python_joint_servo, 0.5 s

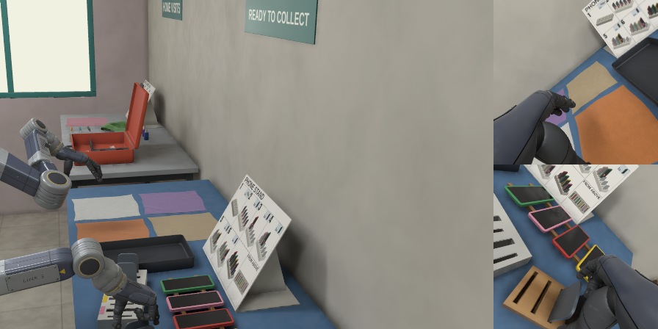R joints 52 60 -71 72 63 -60 -13, 608 -283 85, 0 0 -100, 91 41 0, 55, tips 15 -1 124, 15 94 126, 6 44 74, -10 40 66, -21 39 59. L joints -2 64 77 115 -21 -110 -78, 399 450 202, 17 3 -99, -97 -16 -17, 96, tips 15 12 123, 21 -106 124, 4 -106 125, -13 -107 122, -28 -104 102. Torso joints 583. Base. Camera 658 -1443 820, 16 95 -28, 99 -16 4
right.servo_j([0.907, 1.048, -1.239, 1.253, 1.104, -1.049, -0.228])
right.gripper.move(0.055)
right.move_thumb(0.015, -0.001, 0.124)
right.move_index(0.015, 0.094, 0.126)
right.move_middle(0.006, 0.044, 0.074)
right.move_ring(-0.010, 0.040, 0.066)
right.move_little(-0.021, 0.039, 0.059)
left.servo_j([-0.036, 1.120, 1.337, 2.015, -0.361, -1.915, -1.362])
left.gripper.move(0.096)
left.move_thumb(0.015, 0.012, 0.123)
left.move_index(0.021, -0.106, 0.124)
left.move_middle(0.004, -0.106, 0.125)
left.move_ring(-0.013, -0.107, 0.122)
left.move_little(-0.028, -0.104, 0.102)
torso.move(0.583)
base.move(0.000, 0.000, 0.000)

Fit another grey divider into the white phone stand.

right.servo_j([0.908, 1.047, -1.239, 1.256, 1.102, -1.049, -0.226])
right.gripper.move(0.046)
right.move_thumb(0.015, 0.006, 0.124)
right.move_index(0.015, 0.089, 0.126)
right.move_middle(0.006, 0.044, 0.073)
